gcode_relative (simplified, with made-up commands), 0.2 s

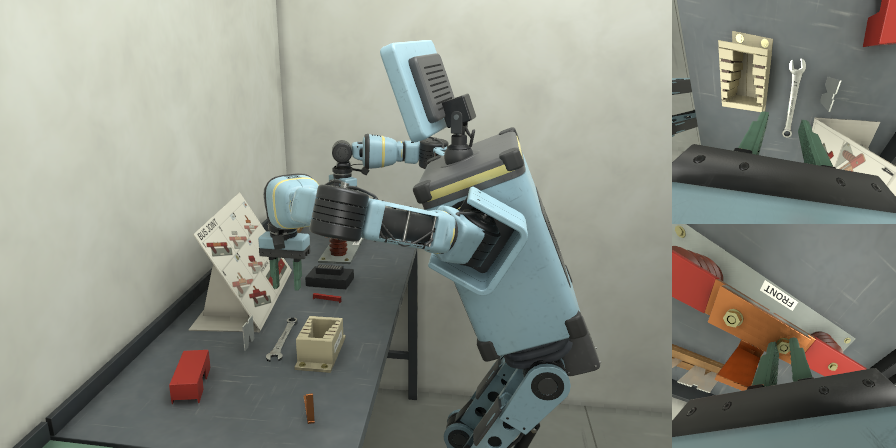R 512 -502 134, 1 1 -100, -73 69 0, 17. L 474 233 162, 0 0 -100, 100 -3 0, 43. Base. Camera 12 1521 724, 24 -93 -29, -97 -24 -4

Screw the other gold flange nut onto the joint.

T1 G91 G1 X0.0 Y0.0 Z0.0 A0.0 B0.0 C0.0 S28.0
